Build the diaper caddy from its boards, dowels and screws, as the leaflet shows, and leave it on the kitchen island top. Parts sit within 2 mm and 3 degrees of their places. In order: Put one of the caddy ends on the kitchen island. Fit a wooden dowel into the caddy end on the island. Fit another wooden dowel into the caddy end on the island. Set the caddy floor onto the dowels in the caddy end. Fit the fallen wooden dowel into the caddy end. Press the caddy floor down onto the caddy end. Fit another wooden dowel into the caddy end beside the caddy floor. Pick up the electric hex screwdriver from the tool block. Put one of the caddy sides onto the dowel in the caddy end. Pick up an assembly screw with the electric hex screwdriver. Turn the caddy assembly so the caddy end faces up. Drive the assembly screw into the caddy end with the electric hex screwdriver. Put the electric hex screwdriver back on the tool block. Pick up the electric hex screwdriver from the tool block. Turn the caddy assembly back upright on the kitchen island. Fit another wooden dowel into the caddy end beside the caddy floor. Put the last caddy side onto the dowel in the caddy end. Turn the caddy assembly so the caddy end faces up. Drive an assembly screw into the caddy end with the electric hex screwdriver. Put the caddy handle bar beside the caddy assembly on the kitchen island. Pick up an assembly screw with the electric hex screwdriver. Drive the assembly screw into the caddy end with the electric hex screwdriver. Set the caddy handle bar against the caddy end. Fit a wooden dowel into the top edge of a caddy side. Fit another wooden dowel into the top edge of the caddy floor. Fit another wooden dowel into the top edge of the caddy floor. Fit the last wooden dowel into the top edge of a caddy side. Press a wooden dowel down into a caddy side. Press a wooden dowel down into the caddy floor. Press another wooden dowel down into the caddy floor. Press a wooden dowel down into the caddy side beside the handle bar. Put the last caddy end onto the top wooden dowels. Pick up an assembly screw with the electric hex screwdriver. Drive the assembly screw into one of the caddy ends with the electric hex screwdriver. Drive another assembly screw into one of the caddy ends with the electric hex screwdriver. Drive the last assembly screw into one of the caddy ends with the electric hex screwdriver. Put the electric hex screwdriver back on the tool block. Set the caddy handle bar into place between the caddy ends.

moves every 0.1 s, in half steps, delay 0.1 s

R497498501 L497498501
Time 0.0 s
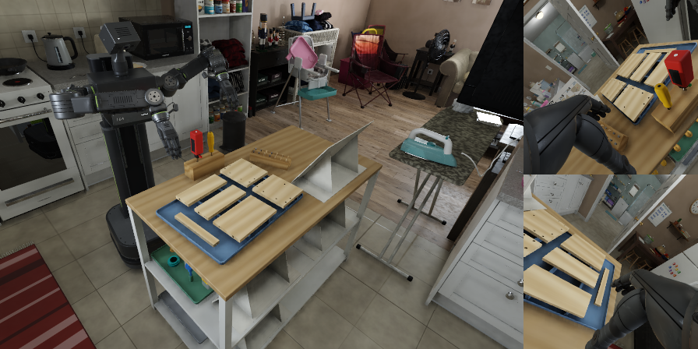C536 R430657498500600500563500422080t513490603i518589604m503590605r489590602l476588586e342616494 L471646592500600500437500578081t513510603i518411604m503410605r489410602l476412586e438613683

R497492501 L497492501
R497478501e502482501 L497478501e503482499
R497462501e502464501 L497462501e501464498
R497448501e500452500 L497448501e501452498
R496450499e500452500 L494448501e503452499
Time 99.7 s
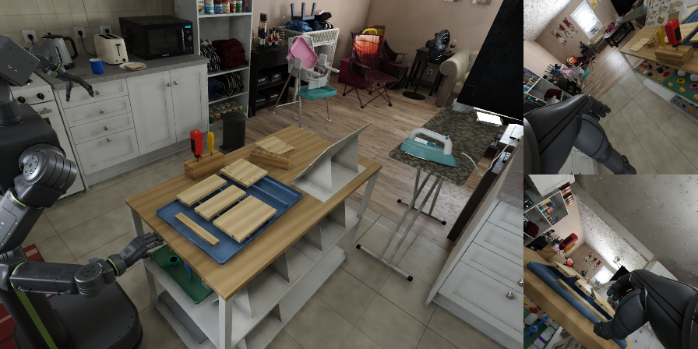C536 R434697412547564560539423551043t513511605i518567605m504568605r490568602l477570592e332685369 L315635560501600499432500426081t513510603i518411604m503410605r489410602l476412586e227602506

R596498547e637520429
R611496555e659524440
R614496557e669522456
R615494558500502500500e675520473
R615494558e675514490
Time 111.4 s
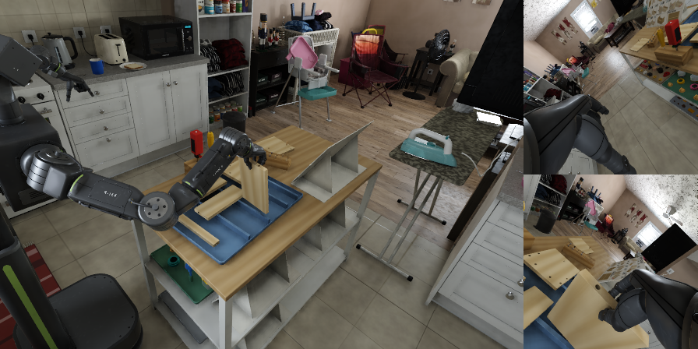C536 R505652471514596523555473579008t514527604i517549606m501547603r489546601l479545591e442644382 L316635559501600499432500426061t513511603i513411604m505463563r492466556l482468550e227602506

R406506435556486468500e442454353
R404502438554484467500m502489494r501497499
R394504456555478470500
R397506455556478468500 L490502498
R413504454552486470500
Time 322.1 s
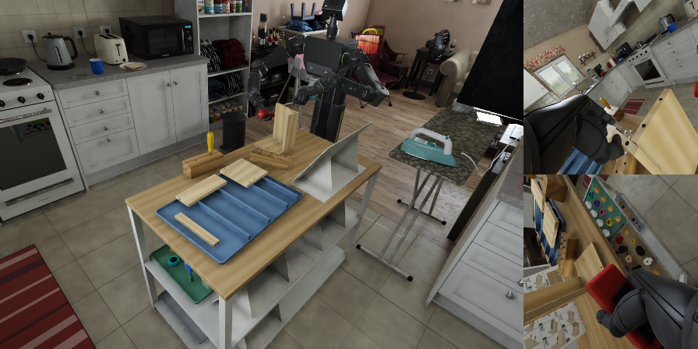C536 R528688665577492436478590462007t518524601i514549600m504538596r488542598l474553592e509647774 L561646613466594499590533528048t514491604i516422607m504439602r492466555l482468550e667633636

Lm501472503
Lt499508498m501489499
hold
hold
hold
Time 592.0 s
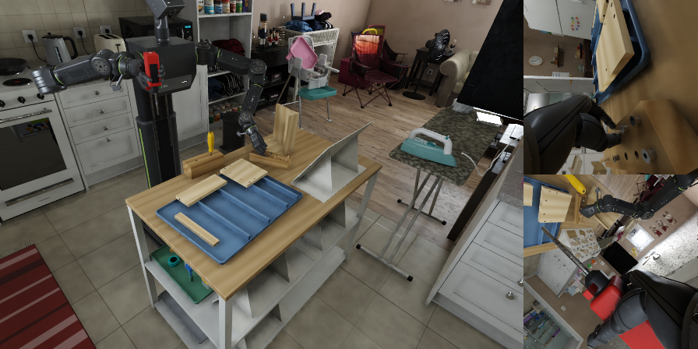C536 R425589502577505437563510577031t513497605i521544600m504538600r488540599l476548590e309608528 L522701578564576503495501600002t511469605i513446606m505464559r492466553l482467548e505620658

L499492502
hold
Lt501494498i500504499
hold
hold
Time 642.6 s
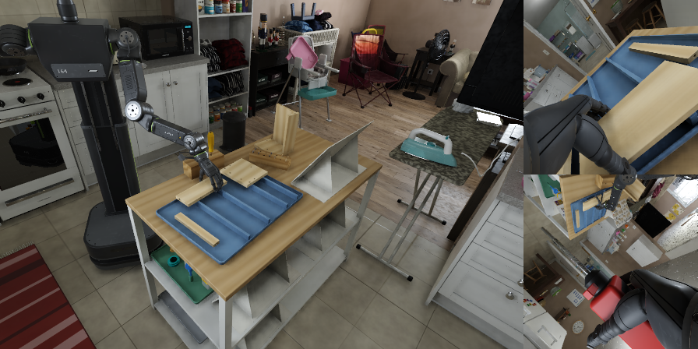C536 R276566460535505406593510535031t513497605i521544600m504538600r488540599l476548590e190586541 L462705508500600500421500562081t513511603i518411604m503410606r490410602l477412586e380646556

Lt500492502i500503501m500503500r500503500l500502501
Lt500489501i500505501m500505499r500505500l500503502
Lt500490501l500503502
Lt500499501m500504500r500505500
Lt500489502i500506502r500501500l500503502
Lt501468500i500516503m500508501r500504501l500505502
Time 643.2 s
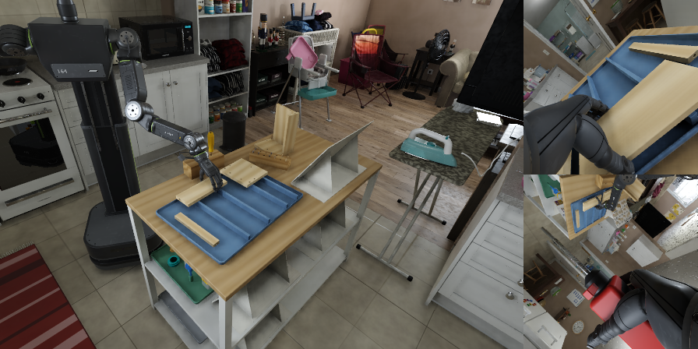C536 R276566460535505406593510535031t513497605i521544600m504538600r488540599l476548590e190586541 L462705508500600500421500562079t513506604i518414605m503415605r490415602l477415587e380646556

Lt503448491i499526502m501513500r500506501
Lt503444487i499531501m501516500r500508501
Lt503447487i499532501
L502494501m500517500r500509501
L501486503
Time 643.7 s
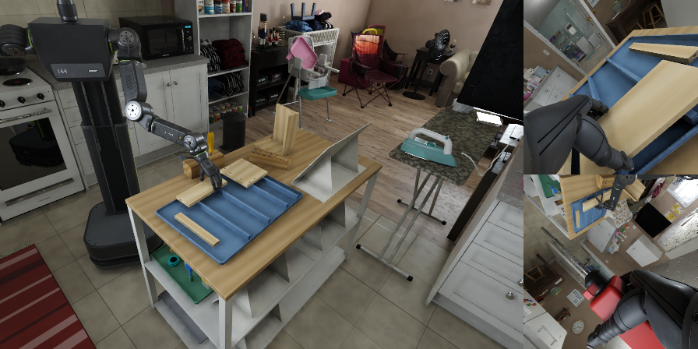C536 R276566460535505406593510535031t513497605i521544600m504538600r488540599l476548590e190586541 L462705508500600500421500562074t514501605i517414605m503415605r490415602l477420589e380646556

L501470503t501448488
L501454503e492500497
L501436503e492500497
L501422503e494500498
L501418503e497498498
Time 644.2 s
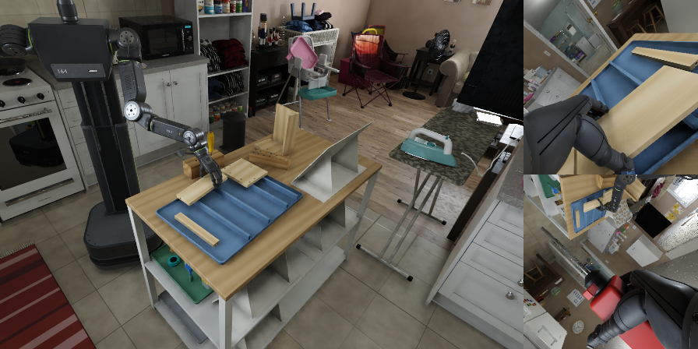C536 R276566460535505406593510535031t513497605i521544600m504538600r488540599l476548590e190586541 L462697508500600500421500562074t514501605i517415605m502415605r489415602l477420589e378646555

L501424503e501498498
L501448503
hold
hold
L502498501497500501500
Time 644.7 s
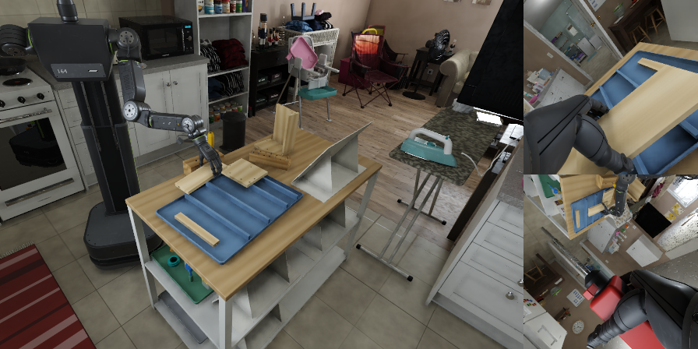C536 R276566460535505406593510535031t513497605i521544600m504538600r488540599l476548590e190586541 L462685508500600500421500562074t513501605i517415605m502415605r489415602l477420589e378645555

hold
L501498503
hold
Lt501447488r501509501
hold
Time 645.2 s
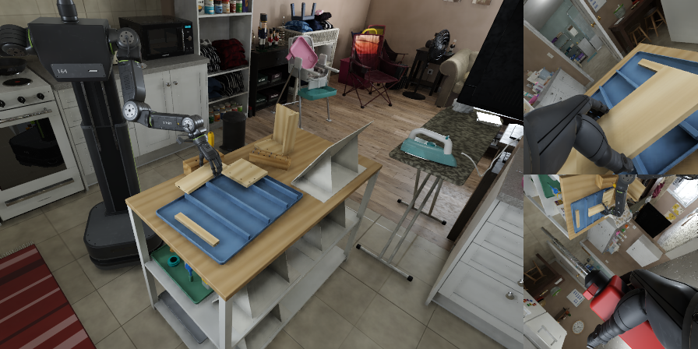C536 R276566460535505406593510535031t513497605i521544600m504538600r488540599l476548590e190586541 L462685508500600500421501562074t513502605i517415605m502415605r489415602l477420589e378646555

hold
hold
hold
hold
hold
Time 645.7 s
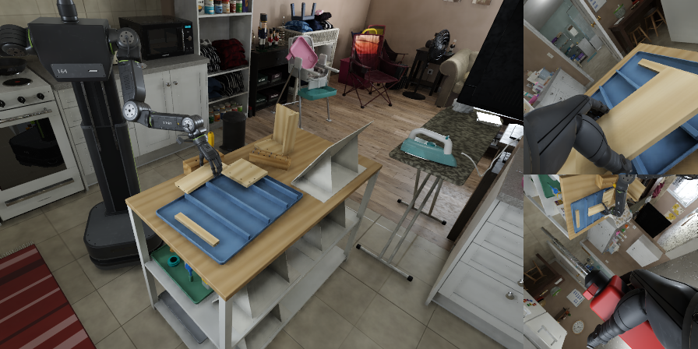C536 R276566460535505406593510535031t513497605i521544600m504538600r488540599l476548590e190586541 L462685508500600500421501562074t510502604i517415605m503415605r490415602l477420589e378646555

L514496522512500494500t505447488i499530501m501516500e510506514
L528492544525500485500e515510520
L544482570543502474500e515508520
L553472585554504464500e514508519
L553462585565508460500
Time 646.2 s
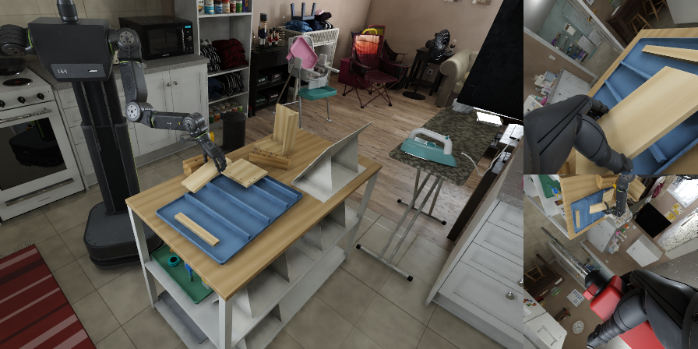C536 R276566460535505406593510535031t513497605i521544600m504538600r488540599l476548590e190586541 L469683518513597520422498562074t513502604i517415605m503415605r490415602l477420589e380647558

L549452580567510459500
L541442570569512460500
L536434561571514461500
L528428551572514462500
L524426543573512465500e521508529
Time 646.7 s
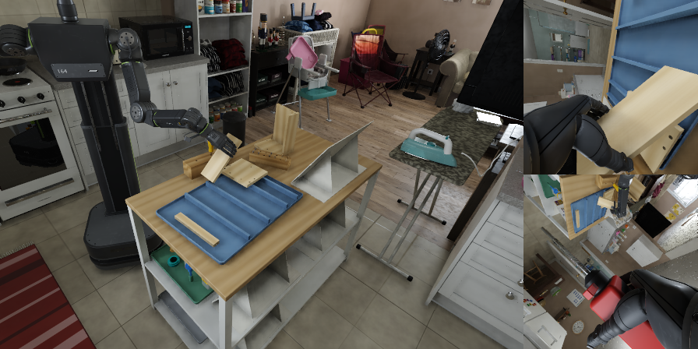C536 R276566460535505406593510535031t513497605i521544600m504538600r488540599l476548590e190586541 L479670534543568560426488566074t514502605i517415605m503415605r490415602l477420589e383649563

L517422536574512466500
L512422532573510468500
L507420529574510471500
L503422524574508471500
L496420519575506472500
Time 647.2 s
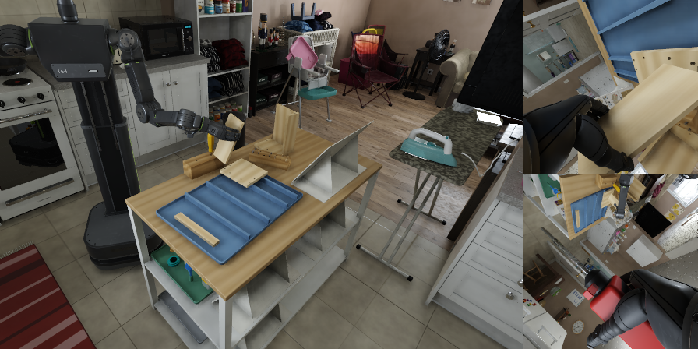C536 R276566460535505406593510535031t513497605i521544600m504538600r488540599l476548590e190586541 L482651541559516579426471561074t514501605i517415605m503415605r490415602l477420589e387651569

L493422517577502473500e523502530
L490424515576500475500t500447488r501510501e521502529
L486428513576498475500e510504521
L484430509576496475500e505504518
L481430506576492475500e505504521
